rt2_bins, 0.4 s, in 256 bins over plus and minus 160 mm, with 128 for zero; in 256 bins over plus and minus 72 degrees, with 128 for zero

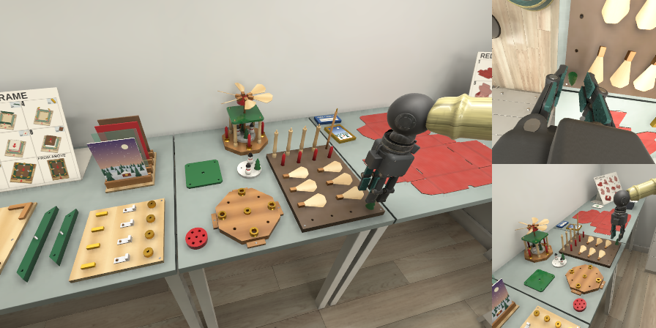R 627 -249 94, -1 0 -100, 97 26 -1, 34. Camera 133 14 574, 74 13 -66, 17 -99 0

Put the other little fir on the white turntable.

0 128 128 123 128 128 128 178
